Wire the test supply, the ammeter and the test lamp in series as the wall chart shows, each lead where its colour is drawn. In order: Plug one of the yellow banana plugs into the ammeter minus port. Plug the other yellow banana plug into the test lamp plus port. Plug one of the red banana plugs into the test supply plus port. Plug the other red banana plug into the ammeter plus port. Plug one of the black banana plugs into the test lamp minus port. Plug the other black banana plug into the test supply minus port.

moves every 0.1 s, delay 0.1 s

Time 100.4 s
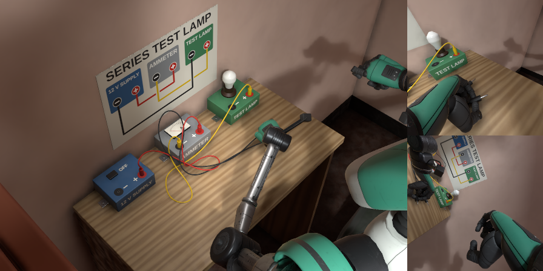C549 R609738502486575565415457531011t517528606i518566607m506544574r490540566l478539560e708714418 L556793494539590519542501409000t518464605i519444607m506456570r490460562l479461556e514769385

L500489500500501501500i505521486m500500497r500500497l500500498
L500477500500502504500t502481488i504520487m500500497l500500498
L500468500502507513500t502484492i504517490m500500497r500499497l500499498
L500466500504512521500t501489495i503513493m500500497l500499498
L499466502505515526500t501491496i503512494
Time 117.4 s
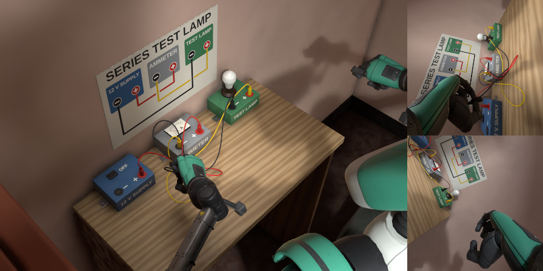C549 R609737502486575565415457531011t517528606i518566607m506544574r490540566l478539560e708714418 L476758432438571534481529406000t518465606i519444608m507455563r490457555l478458551e473722316

L445501469496514521500
L442505492496514520500t502479486i504520485
L443509514496514520500t502483490i504517489m500500499l501500499
L451511528496513518500t501487493i502513492r500499499
L461510533497511516500t501485491i503515490
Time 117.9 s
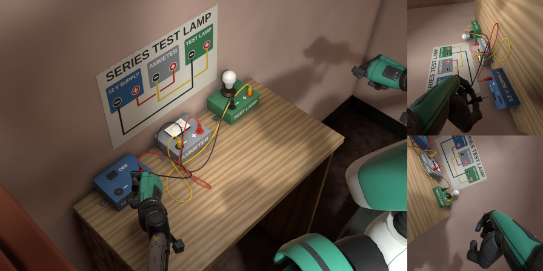C549 R610737502486575565415457531011t517528606i518566607m506544574r490540566l478539560e708714418 L447759427426547548450509414001t518465606i519444608m507455562r490457555l478458550e479708304

L473507528498507511500t502482489i503517488
L483504519t503480487i503519487m500500501r500500501l500500501
L490501511t503478485i504520485
L494500507
L496500504t503482489i504517489m500500499r500500499
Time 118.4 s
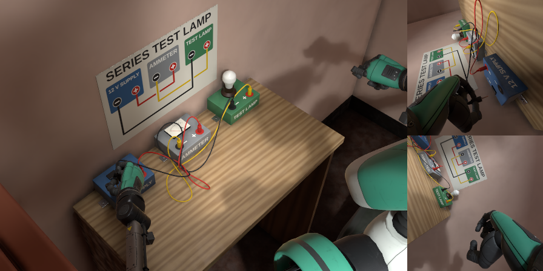C549 R609737502486575565415457531011t517528606i518566607m506544574r490540566l478539560e708714418 L435762438425539553442499418000t518465606i519444608m507455562r490456556l478458551e474719314

Lt502486492i503513492l500500499
Lt501489494i502511494
hold
Lm500500501r499500500l501500501
hold
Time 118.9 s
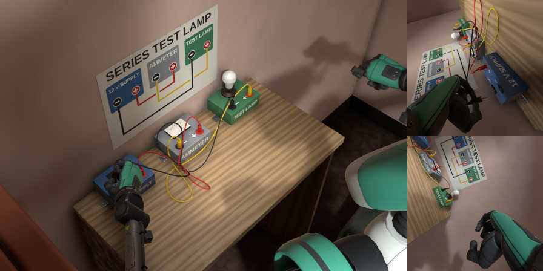C549 R609738502486575565415457531011t517528606i518566607m506544574r490540566l478539560e708714418 L435762439425539553442500418001t518465606i519444608m507455561r490457555l478458550e473721315

hold
L500500501
hold
hold
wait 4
L501505500502500500500
